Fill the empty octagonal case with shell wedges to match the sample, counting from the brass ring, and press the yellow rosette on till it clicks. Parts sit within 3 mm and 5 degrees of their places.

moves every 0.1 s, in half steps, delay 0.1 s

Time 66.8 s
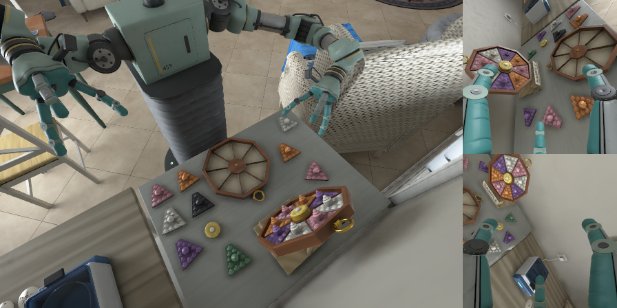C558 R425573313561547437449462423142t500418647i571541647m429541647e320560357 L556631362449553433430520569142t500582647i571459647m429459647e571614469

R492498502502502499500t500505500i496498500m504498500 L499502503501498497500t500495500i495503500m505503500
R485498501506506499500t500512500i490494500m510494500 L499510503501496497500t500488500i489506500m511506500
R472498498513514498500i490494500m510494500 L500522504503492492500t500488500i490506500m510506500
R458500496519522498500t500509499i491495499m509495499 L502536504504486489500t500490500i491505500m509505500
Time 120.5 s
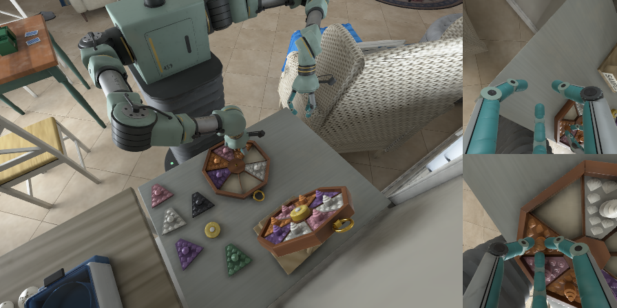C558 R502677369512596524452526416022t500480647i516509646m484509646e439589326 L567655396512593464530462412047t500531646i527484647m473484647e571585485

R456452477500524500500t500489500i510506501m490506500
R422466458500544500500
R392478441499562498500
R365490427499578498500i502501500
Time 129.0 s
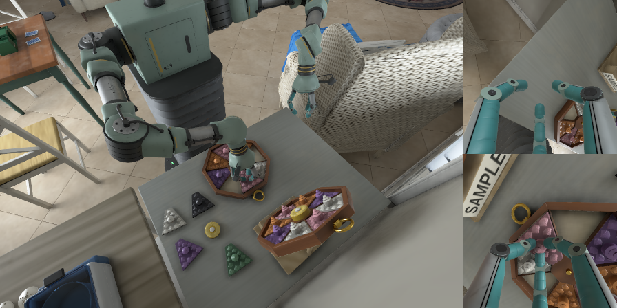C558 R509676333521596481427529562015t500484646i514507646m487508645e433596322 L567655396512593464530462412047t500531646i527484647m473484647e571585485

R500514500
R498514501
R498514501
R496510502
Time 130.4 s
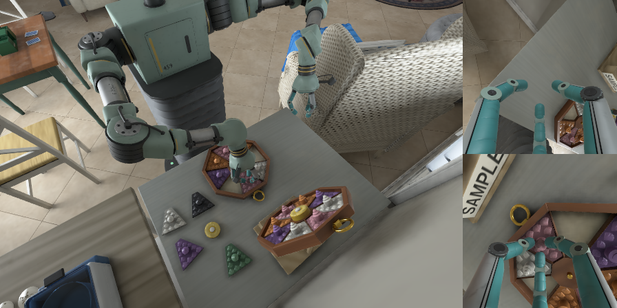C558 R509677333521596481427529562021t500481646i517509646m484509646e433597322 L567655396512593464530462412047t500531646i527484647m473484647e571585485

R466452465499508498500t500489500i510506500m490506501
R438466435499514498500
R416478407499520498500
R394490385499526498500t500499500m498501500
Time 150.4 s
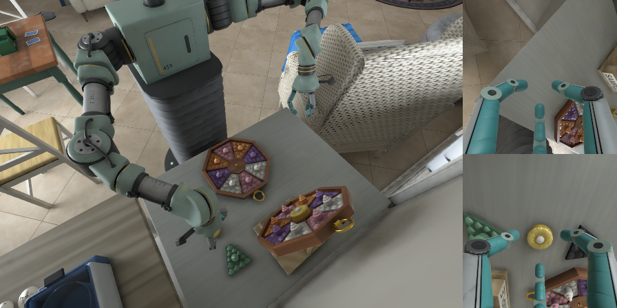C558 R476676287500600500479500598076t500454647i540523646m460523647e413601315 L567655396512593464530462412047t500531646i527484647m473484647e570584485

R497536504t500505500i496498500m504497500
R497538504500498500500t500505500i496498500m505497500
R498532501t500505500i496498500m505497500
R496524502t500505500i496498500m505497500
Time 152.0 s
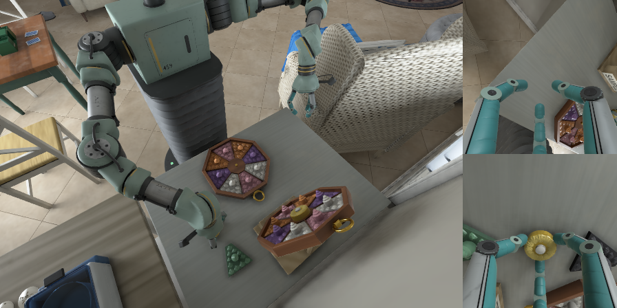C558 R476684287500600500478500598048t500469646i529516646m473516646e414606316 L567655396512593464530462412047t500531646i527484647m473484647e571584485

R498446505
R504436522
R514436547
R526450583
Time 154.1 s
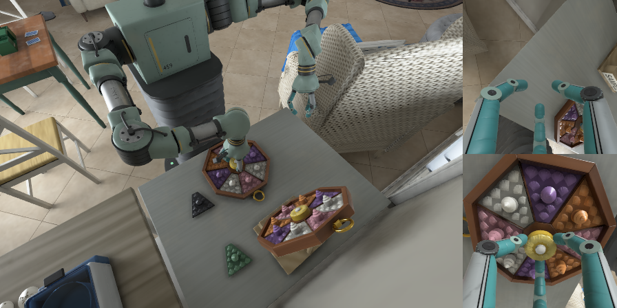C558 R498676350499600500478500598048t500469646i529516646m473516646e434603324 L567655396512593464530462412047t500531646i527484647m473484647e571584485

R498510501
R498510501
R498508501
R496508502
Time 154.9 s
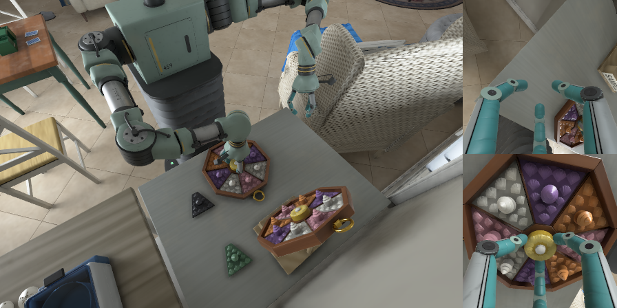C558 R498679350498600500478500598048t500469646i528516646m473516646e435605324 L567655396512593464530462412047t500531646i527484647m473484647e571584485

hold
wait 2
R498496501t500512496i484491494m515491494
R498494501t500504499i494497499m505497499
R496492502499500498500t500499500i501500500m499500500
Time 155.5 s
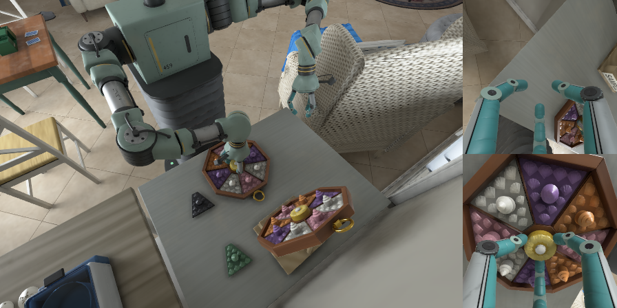C558 R498680350498600500478500598048t500469646i529516646m473516646e435606324 L567655396512593464530462412047t500531646i527484647m473484647e571584485

R496488500t500498500i502501500m498501500
R494486501501500497500t500497500i503501500m498502500
R494484501501500497500
R494480501501500497500m499501500
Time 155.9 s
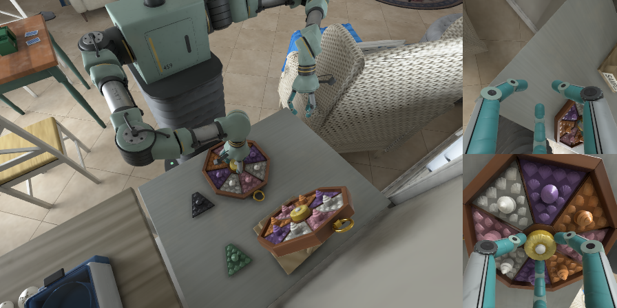C558 R498679350499600500478500598053t500466646i531517647m470517647e435605324 L567655396512593464530462412047t500531646i527484647m473484647e571584485

R496478500t500499500i500501500m498501500
R497482499t500499500
R498488501t500499500
hold
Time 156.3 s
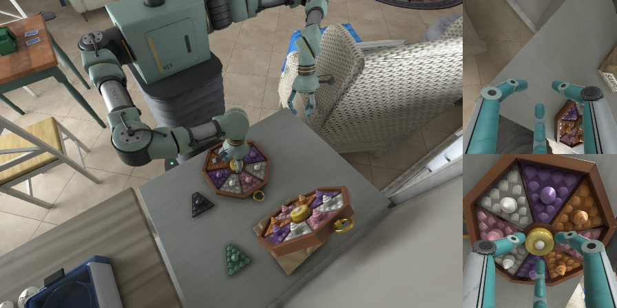C558 R498676350500600500478500598056t500464646i532518647m469518647e434604323 L567655396512593464530462412047t500531646i527484647m473484647e571584485

hold
hold
R496496502t500504500i496498500m504498500
R496494502t500511500i490494500m510494500
Rt500511500i490494500m510494500
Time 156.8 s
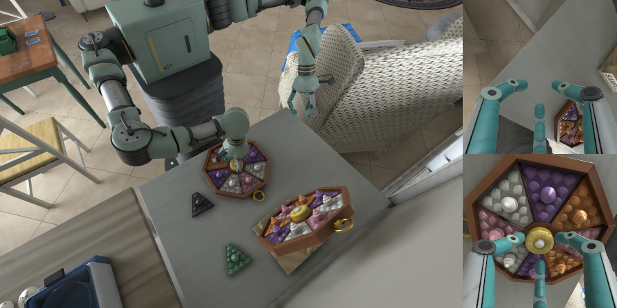C558 R498675350500600500478500598056t500464646i531518647m469518647e434603323 L567655396512593464530462412047t500531646i527484647m473484647e571584485

R497496499t500511500i490494500m510494500
Rt500504499i494497498m506497498
R497500499t500502500i498499500m503499500
R498502501t500504499i495497498m505497498
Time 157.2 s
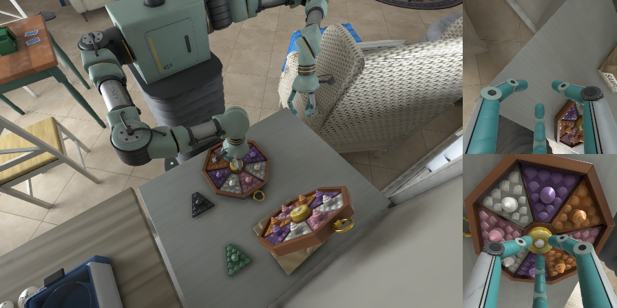C558 R498675350500600500478500598030t500477646i520512646m480512646e434603323 L567655396512593464530462412047t500531646i527484647m473484647e571584485

R496504502t500510497i488493495m512493495
R496504502t500501500i498499500m502499500
R496506502t500505498i493496497m507496497
R498508501t500495502i507504503m494503503
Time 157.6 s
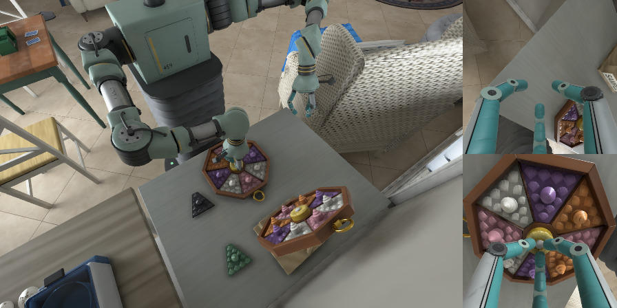C558 R498676350499600500478500598014t500483644i512507643m488507643e434603323 L567655396512593464530462412047t500531646i527484647m473484647e571584485

R498510501
R498512501
R498514501m496502502
R497518499t500496502i503502502m495503502
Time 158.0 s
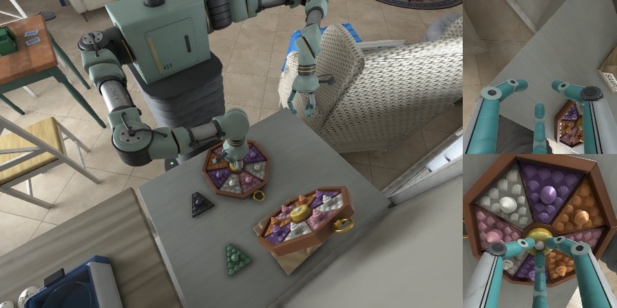C558 R498677350500600500478500598020t500482645i516509645m485509645e434604323 L566655396512593464530462412047t500531646i527484647m473484647e571584485

R497520499i504502502
Rt500495503i504502503m494503503
Rt500494503i505502503m493503503
Rt500493503i505502503m492503503
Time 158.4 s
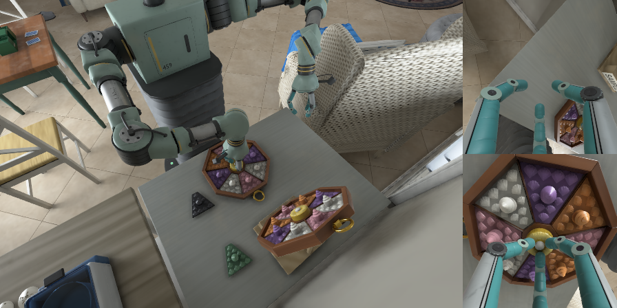C558 R498677350500600500478500598020t500482645i516510645m485509645e434605324 L566655396512593464530462412047t500531646i527484647m473484647e571584484

Rt500492504i506503504m492504504
Rm491504504
Rt500491504i507503504
R496518502t500486504i511505504m487506504
R496508502t500475503i520511503m478512503
R496494502t500464501i531517501m467518501
R496464500t500469498i542523499m457523498
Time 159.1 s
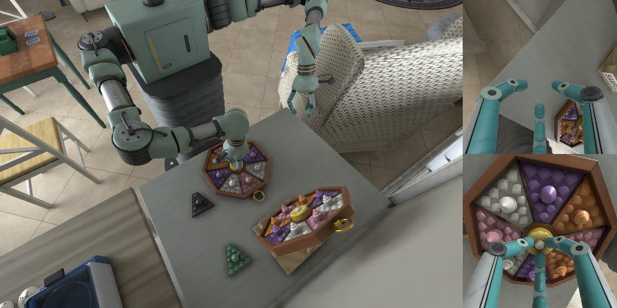C558 R498677350500600500478500598029t500473648i517510646m482511645e434604324 L566655396512593464530462412047t500531646i527484647m473484647e571584484

R495430503t500479497i539522496m475514497
R491402504498500496500t500483499i521513498m484510499
R481402511497500493500t500481500i514509500m488508501
R461422521492500484500t500478501i512507502m485509501
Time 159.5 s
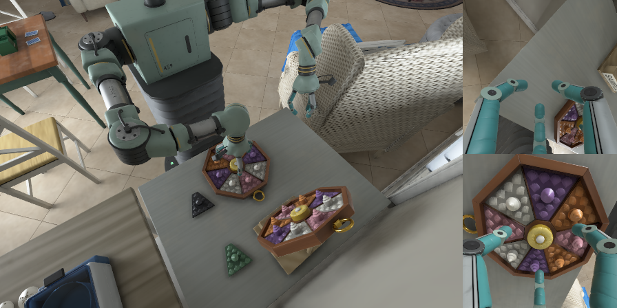C558 R498670350500600500478500598113t500439646i560534645m444532646e434599323 L567655396512593464530462412047t500531646i527484647m473484647e571584485

R439448529488500475500t500486500
R415464541484500466500
R403466548481500460500t500499499
R410452548482500462500t500499500
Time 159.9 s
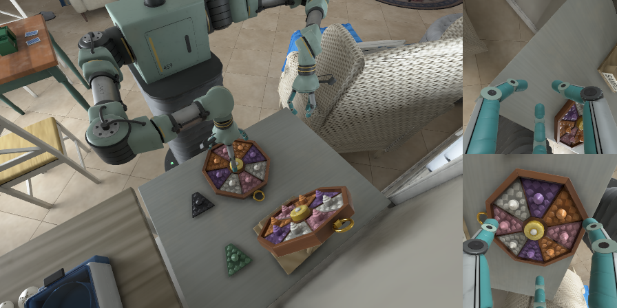C558 R491659353511599494479509597142t500419647i572541646m429541646e425594319 L567655396512593464530462412047t500531646i527484647m473484647e571584485

R428440539485500469500t500499500i499500500
R455442526
R476452514496500491500
R489470505
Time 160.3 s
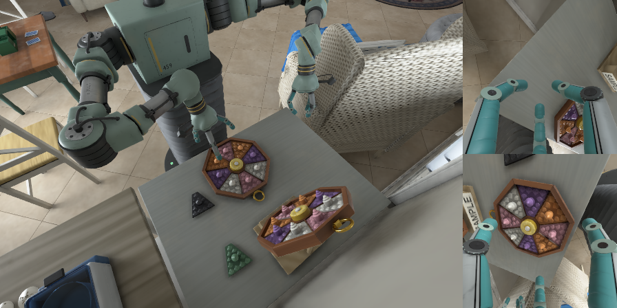C558 R479651359529594485481521596142t500418647i571541647m429541647e416590316 L566655396512593464530462412047t500531646i527484647m473484647e571584485

hold
hold
hold
hold
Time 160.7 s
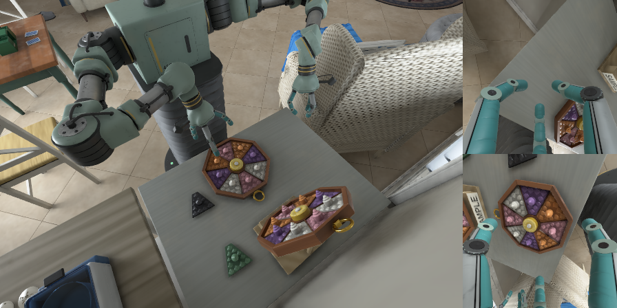C558 R478648360531594485482522596142t500418647i571541647m429541647e415588315 L567656396512593464530462412047t500531646i527484647m473484647e571584485

hold
hold
hold
hold
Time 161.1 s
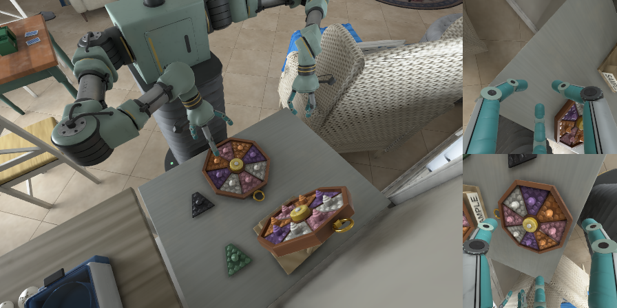C558 R478648360530594485482522596142t500418647i571541647m429541647e415588315 L567655396512593464530462412047t500531646i527484647m473484647e571584485

hold
hold
hold
hold
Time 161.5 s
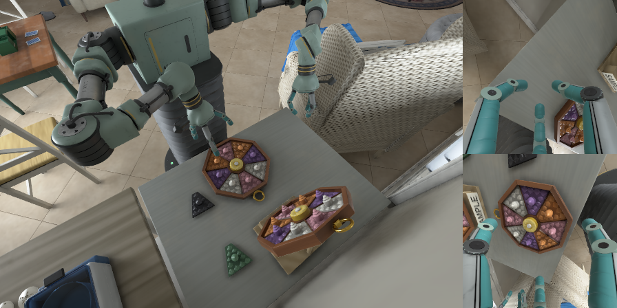C558 R478648360530594485482522596142t500418647i571541647m429541647e415588315 L567655396512593464530462412047t500531646i527484647m473484647e571584485

done
